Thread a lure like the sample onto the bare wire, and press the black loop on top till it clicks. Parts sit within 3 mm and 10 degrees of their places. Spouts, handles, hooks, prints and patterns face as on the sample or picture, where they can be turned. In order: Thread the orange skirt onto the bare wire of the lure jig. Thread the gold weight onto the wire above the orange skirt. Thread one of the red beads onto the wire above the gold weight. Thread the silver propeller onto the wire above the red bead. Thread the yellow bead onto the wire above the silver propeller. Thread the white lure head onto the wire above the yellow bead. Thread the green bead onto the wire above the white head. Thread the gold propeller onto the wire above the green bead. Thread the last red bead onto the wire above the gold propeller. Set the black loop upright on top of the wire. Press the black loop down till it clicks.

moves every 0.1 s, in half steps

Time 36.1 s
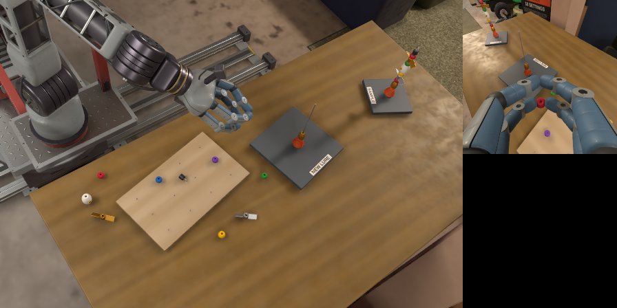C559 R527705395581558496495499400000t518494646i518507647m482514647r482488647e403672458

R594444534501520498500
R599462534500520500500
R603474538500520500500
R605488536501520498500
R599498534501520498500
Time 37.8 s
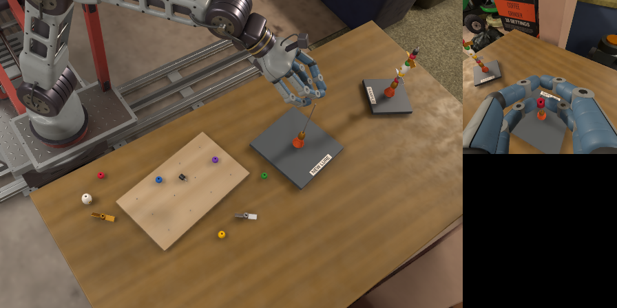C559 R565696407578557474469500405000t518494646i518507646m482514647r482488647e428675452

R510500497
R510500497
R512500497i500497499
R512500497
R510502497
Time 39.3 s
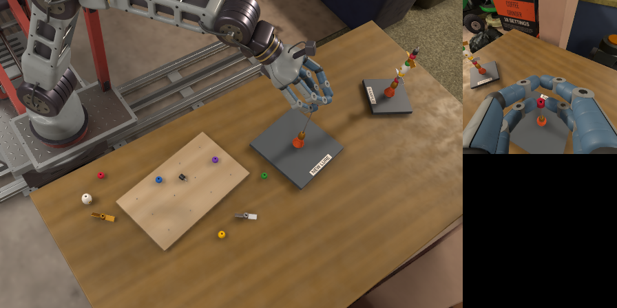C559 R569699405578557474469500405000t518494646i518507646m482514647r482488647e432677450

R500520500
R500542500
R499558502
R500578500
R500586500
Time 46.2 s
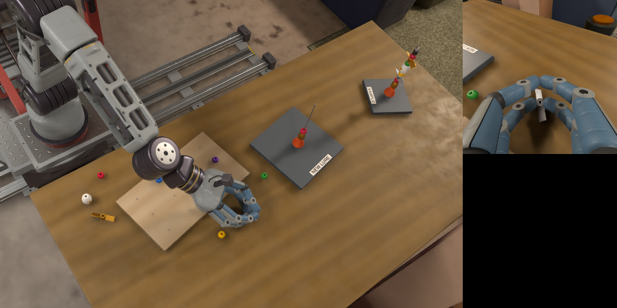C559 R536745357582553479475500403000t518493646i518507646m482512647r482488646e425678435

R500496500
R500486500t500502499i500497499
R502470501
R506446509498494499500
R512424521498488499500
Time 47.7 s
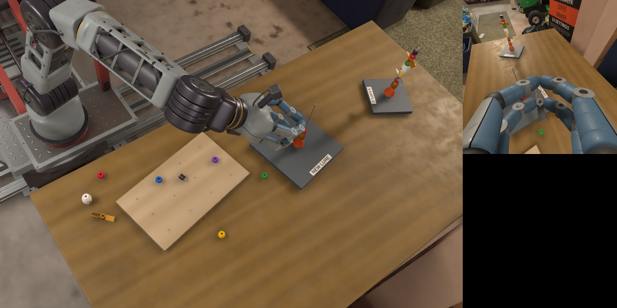C559 R552697384581554523527500404000t518493646i518507646m482512647r482488646e432680432

R541490569501460498500
R541500569500460500500
R539504565501462498500
R533504556501466498500
R524504539501476498500
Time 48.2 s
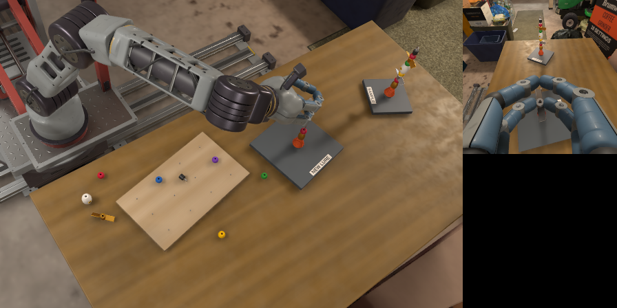C559 R562696402569553549558500419000t518493646i518507646m482512647r482488646e445687427

R514502525500486500500
hold
R503500502500498500500
hold
hold
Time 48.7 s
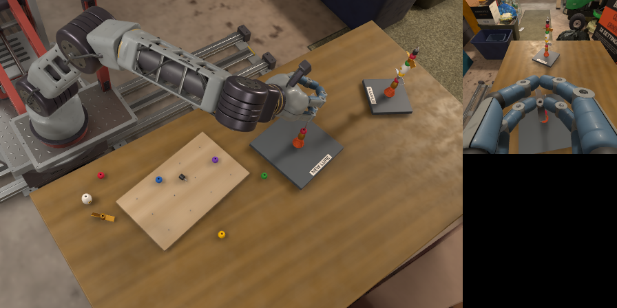C559 R563696404567553552561500421000t518493646i518507646m482512647r482488646e448689426

hold
R502500501
R506502502
R510502503
R513502502500498500500
R512500504
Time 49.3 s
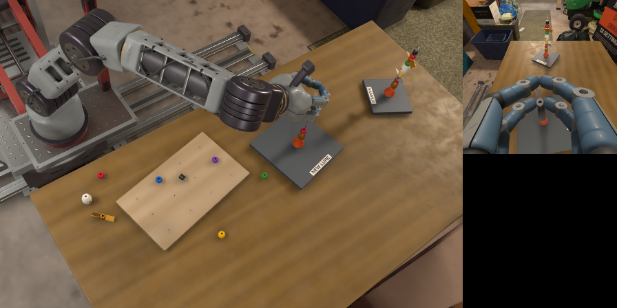C559 R565696405566553552562500422000t518493646i518507646m482512647r482488646e450690425

R512502504
R512500504
R512502504
R512502504
R509502504
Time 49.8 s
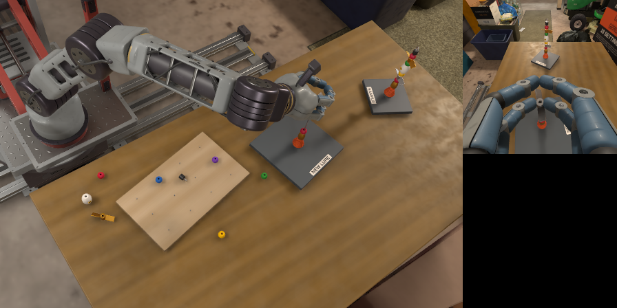C559 R568697406566553553562500422000t518493646i518507646m482512647r482488646e453692424

R507506500
R503510500
R501514498
R500512500
hold
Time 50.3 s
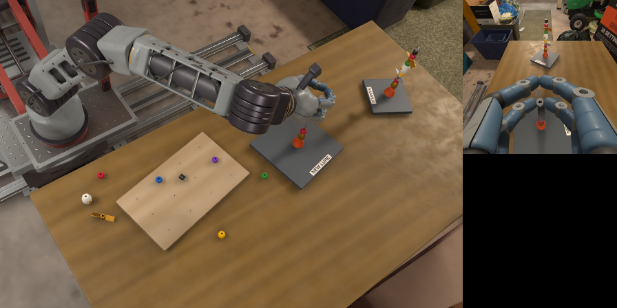C559 R569699406566553553562500422000t518493646i518507646m482512647r482488646e453692425

hold
hold
R500512500
R500528500
R500556500
R500576500
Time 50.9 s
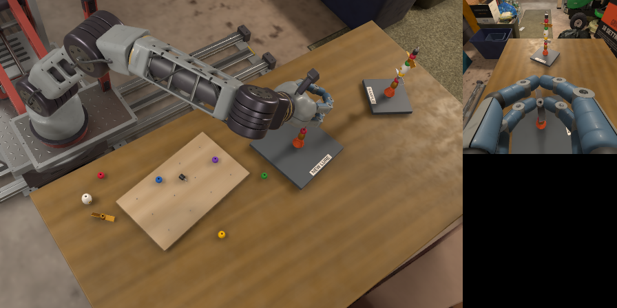C559 R569705406566553553562500422000t518493646i518507646m482512647r482488646e452691426

R498590499
R498588499
R500568500
R500544500
R499520502
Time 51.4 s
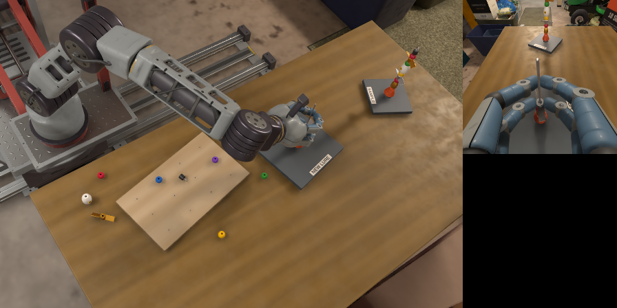C559 R569722406566553553562500422000t518493646i518507646m482512647r482488646e450690427

hold
hold
hold
hold
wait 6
Rt500500499i500499500m500497499r500503499
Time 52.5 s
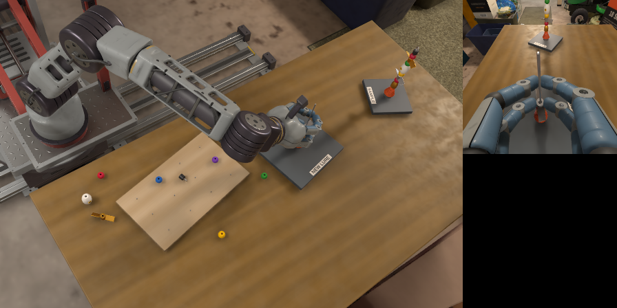C559 R569724406566553553562500422000t518493646i518507646m482512647r482488647e450690427

Rt500493501i500507501m500503500r500497500
Rt500486501i500514501m500510500r500491500
Rt500485501i500516501m500511500r500490500
Ri500511500r500492500
hold
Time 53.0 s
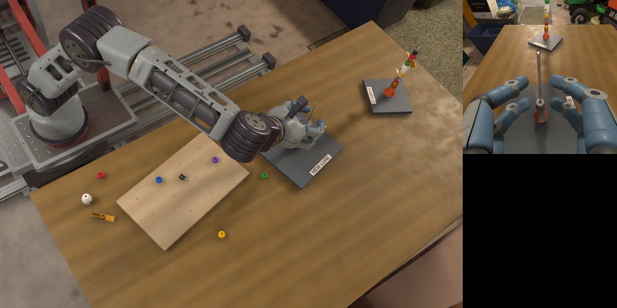C559 R569724406566553553562500422029t518477647i518522647m482523647r482478647e450690427

Rr500498500
hold
R496496495
R490488490
R474480478
R457476464500502500500
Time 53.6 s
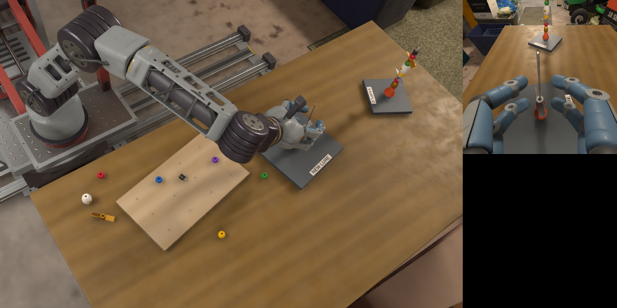C559 R567722404566553553562500422031t518477647i518523647m482524647r482477647e448689426

R442488443500512500500
R434506428500528500500
R432522416500544500500
R434532413500554500500
R436538412499558502500
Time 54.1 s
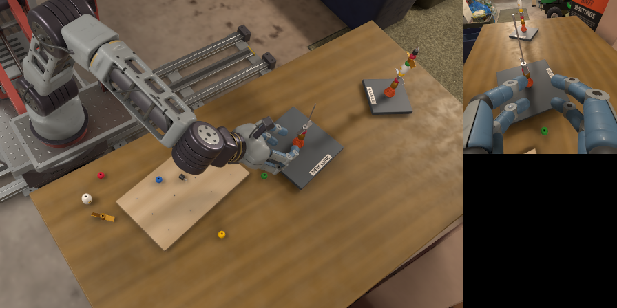C559 R553723388576553538544500410031t518477647i518523647m482524647r482477647e434682430

R437538413499560502500
R437538413499560502500
R437538413499560502500
R437538413500560503500
R438538411500560503500
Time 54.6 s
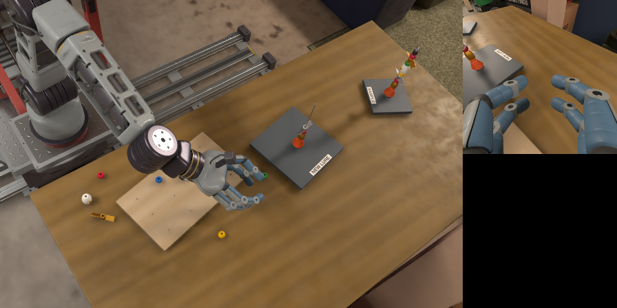C559 R535733363584553491490500401031t518477647i518523647m482524647r482477647e421676437

R444534417499556502500
R449532426499550502500
R462524443499540502500
R474518461500528500500
R487508481500516500500
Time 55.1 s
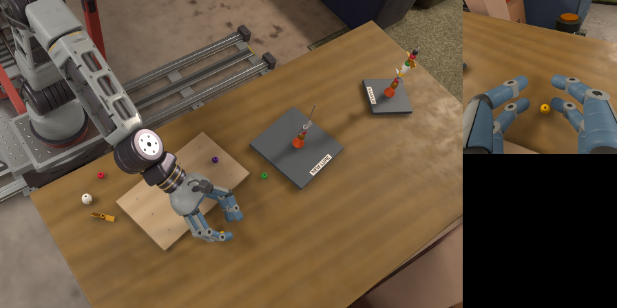C559 R523740346575553461453500412031t518477647i518523647m482524647r482477647e419675439

R494504491
hold
hold
hold
R502510501t500502500i500498500m500498500r500502500
R502518501t500505500i500495500m500495500r500505500
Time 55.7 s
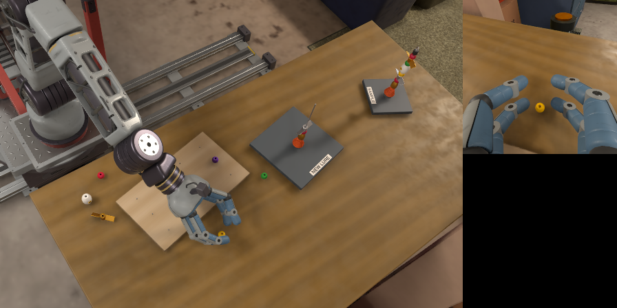C559 R522741345574553458451500413030t518477647i518523647m482523647r482477647e419675439

R500524503t500505500m500495500
R499522502t500505500i500495500m500495500r500505500
R500516500t500505500i500495500m500495500r500505500
Rt500505500i500495500m500495500r500505500
Rt500505500i500495500m500495500r500505500
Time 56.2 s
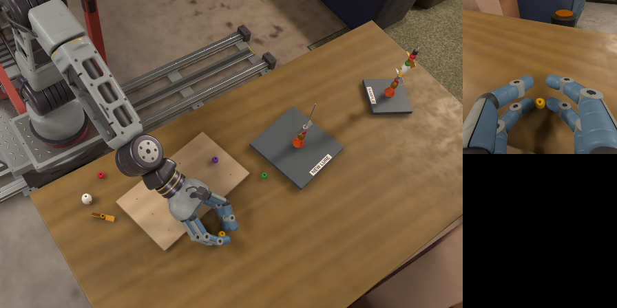C559 R522745345574553458451500413016t518484647i518516647m482517647r482484647e420676438

Rt500505500i500495500m500494500r500505500
Rt500505500i500495500m500494500r500502500
Rt500505500i500495500m500499499r500500499
Rt500505500i500495500r500500499
Rt500504500i500495500
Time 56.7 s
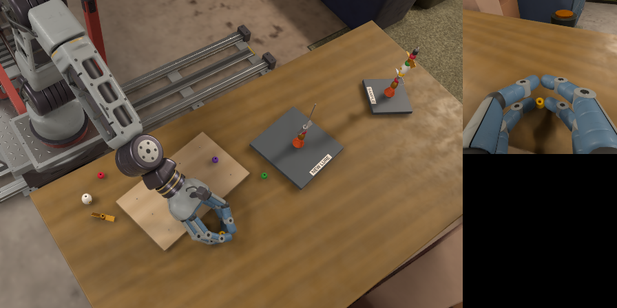C559 R522745345574553458451500413000t518493647i518508647m482514647r482485647e420676438

Rt500501499i500497499m500495499r500504499
Rt500504497i500493496m500489497r500510497
Rm500490497r500509497
Rt500502499i500497498m500493498r500506498
hold
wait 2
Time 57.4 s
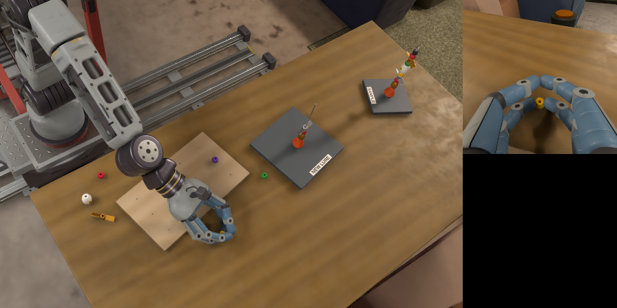C559 R522745345574553458451500413000t518494646i518507646m482513647r482486647e420676438

R500486500
R503472502
R509448514498498499500
R522432528500496500500
R535418547500496500500
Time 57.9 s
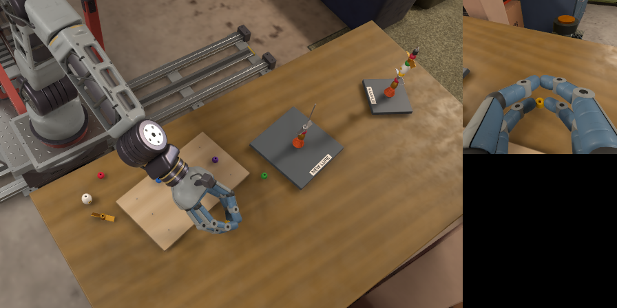C559 R525734349574553459452500412000t518494646i518507646m482513647r482486647e418675441

R547418561500494500500
R554418571500492500500
R556418573500492500500
R557416575500494500500
R555418574500494500500
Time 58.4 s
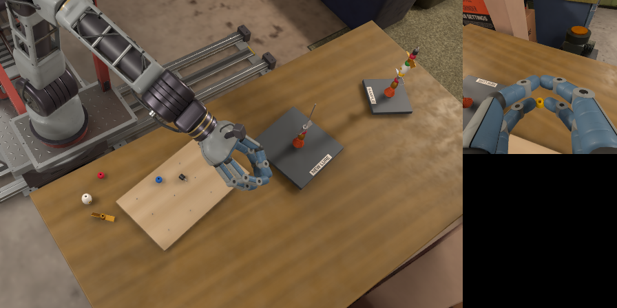C559 R539714366576553463457500410000t518494646i518507646m482513647r482486647e417674447

R556420573500492500500
R558424574500492500500
R560434578501492498500
R562448582501492498500
R564466586500490500500
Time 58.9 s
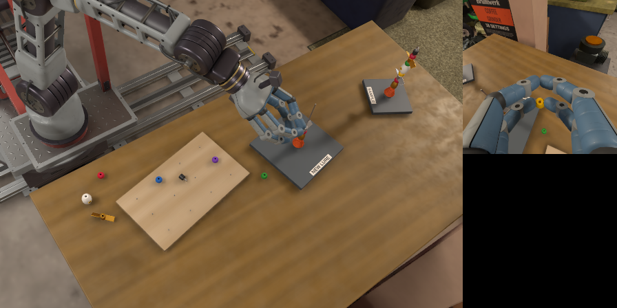C559 R554697385578553468462500407000t518494646i518507646m482513647r482486647e421674449

R566478590500490500500
R564492586500492500500
R560502578501492498500
R544504559
R529504538500496500500
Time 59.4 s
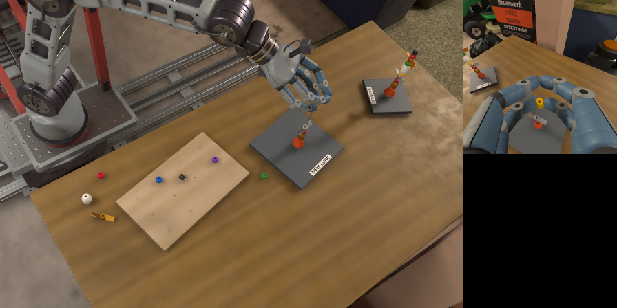C559 R568696404580553473468500405000t518494646i518507646m482513647r482486647e429676451

R513502517
R504502505500498500500
R500500500
hold
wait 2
R498502499
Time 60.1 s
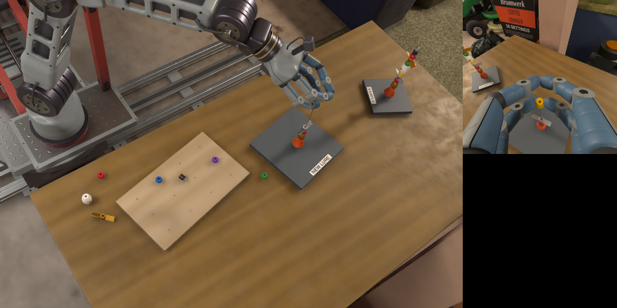C559 R569696405580553474469500405000t518494646i518507646m482513647r482486647e430676451

R500506497
R500510497
R500512500
R500512500
R500510500
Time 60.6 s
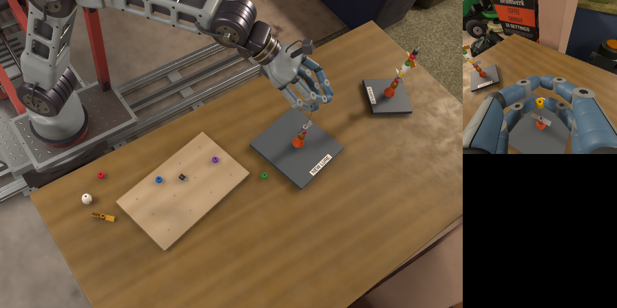C559 R569698405580553474469500405000t518494646i518507646m482513647r482486647e430676451

R500508500
hold
hold
hold
R500510500
